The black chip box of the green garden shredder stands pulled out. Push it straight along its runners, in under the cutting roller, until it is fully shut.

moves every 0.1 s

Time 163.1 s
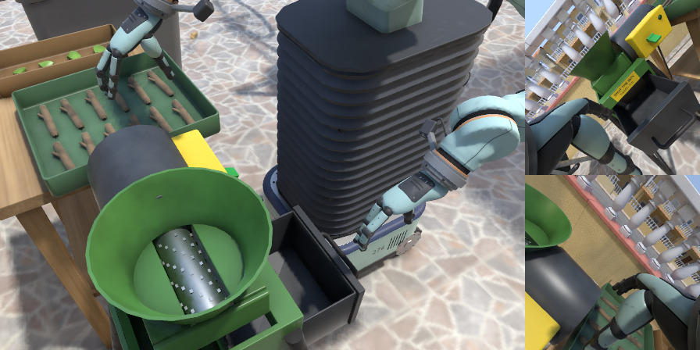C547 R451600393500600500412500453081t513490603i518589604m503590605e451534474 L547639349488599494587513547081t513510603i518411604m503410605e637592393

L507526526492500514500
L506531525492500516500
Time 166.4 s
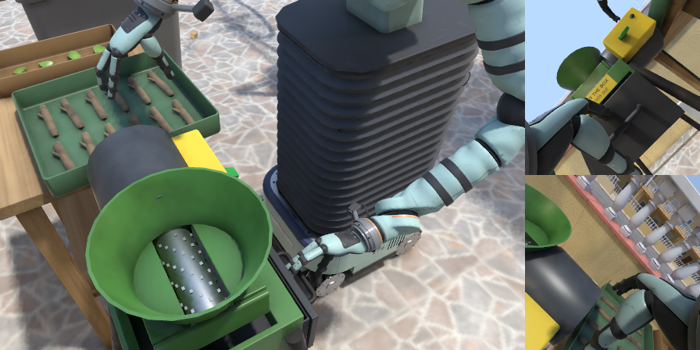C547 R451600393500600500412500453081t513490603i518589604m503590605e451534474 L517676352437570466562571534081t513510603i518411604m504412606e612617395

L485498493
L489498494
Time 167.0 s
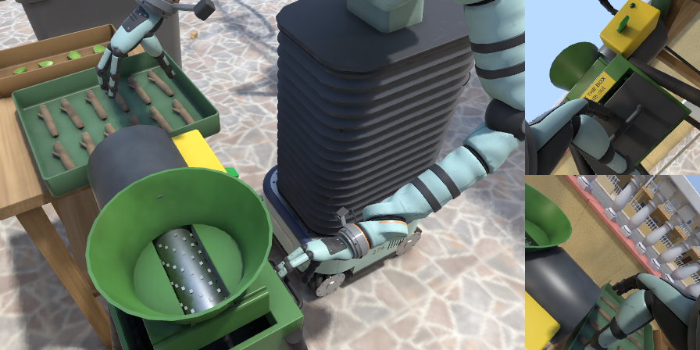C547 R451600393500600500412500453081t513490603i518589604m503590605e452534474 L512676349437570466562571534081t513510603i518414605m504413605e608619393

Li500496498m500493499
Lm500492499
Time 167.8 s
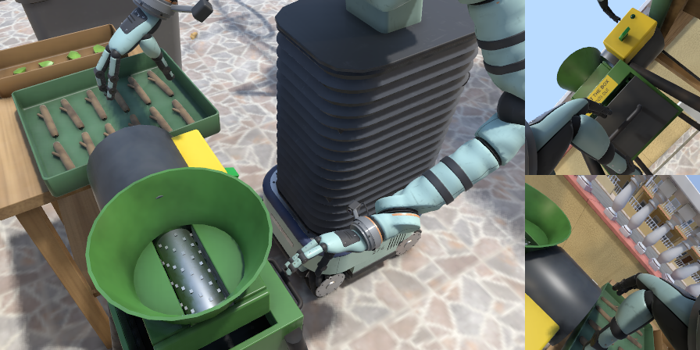C547 R451600393500600500412500453081t513490603i518589604m503590605e451534474 L520675353438571466562571534081t513511603i518410604m503404605e616615397

L539485522m500506501e533478511
L534485519
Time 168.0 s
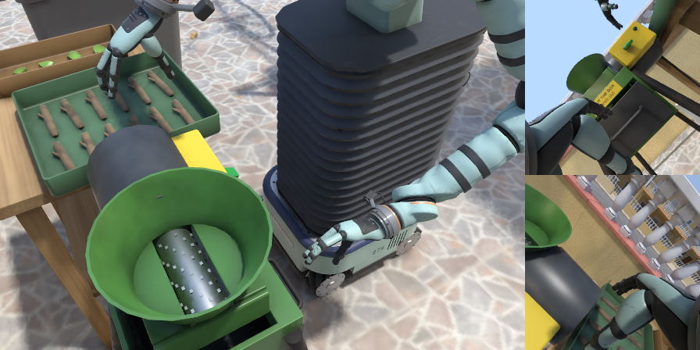C547 R451600393500600500412500453081t513490603i518589604m503590605e451534474 L529672358438571466562571534081t513511603i518412605m504409605e623610400

L527486515
L518489511
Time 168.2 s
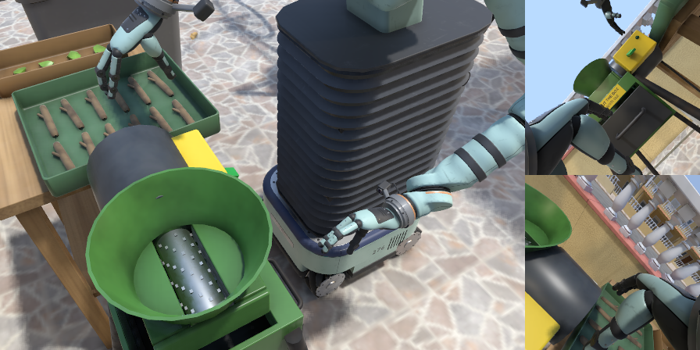C547 R451600393500600500412500453081t513490603i518589604m503590605e452534474 L535669361438571466562571534081t513511603i518412605m504410605e628606402

L511492507
L506495504
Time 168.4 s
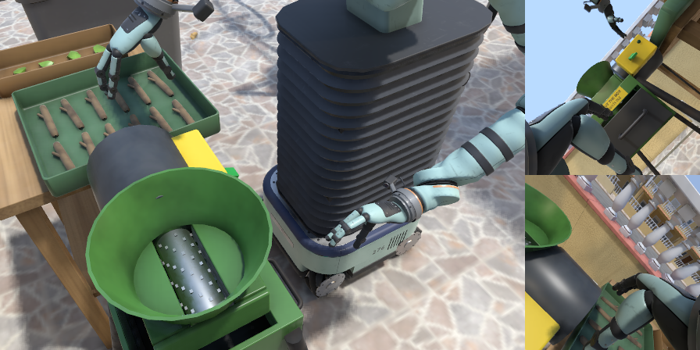C547 R451600393500600500412500453081t513490603i518589604m503590605e452534474 L537667363438571466562571534081t513511603i518412605m504410605e631604403

hold
hold
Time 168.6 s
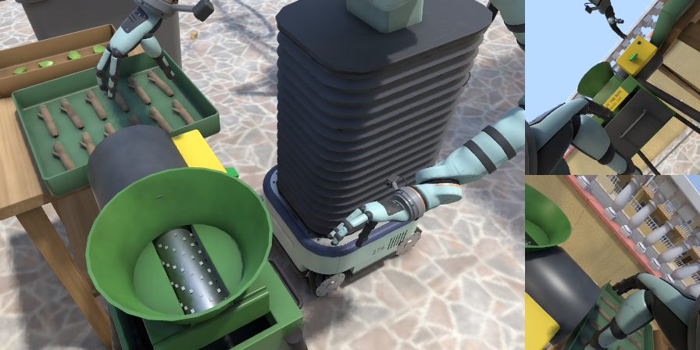C547 R451600393500600500412500453081t513490603i518589604m503590605e452534474 L538667363438571466562571534081t513511603i518412605m504410605e631604403

hold
hold
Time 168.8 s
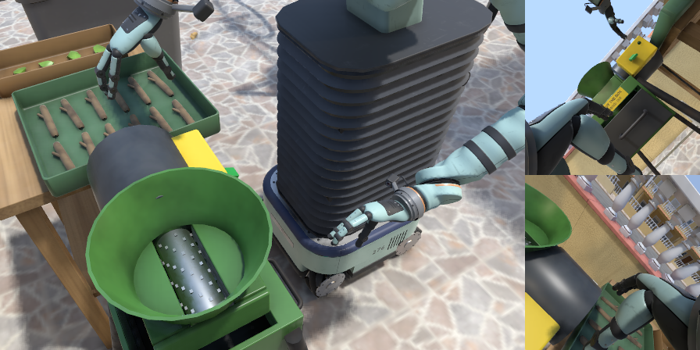C547 R451600393500600500412500453081t513490603i518589604m503590605e452534474 L538667363438571466562571534081t513511603i518412605m504410605e631604403

hold
hold
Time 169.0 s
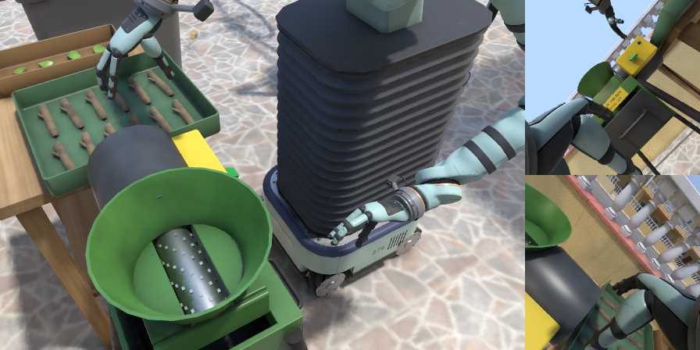C547 R451600393500600500412500453081t513490603i518589604m503590605e452534474 L538667363438571466562571534081t513511603i518412605m504410605e631604403

hold
hold
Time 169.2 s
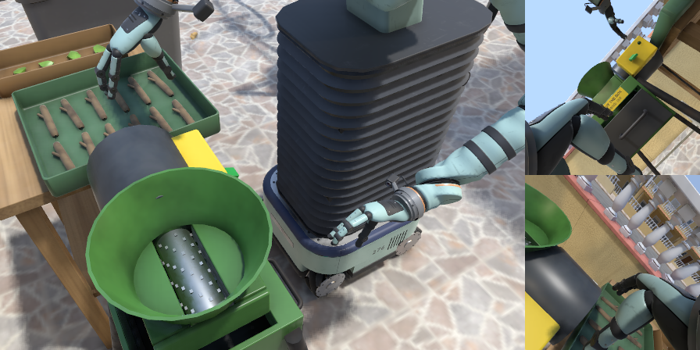C547 R451600393500600500412500453081t513490603i518589604m503590605e452534474 L538667363438571466562571534081t513511603i518412605m504410605e631604403

done
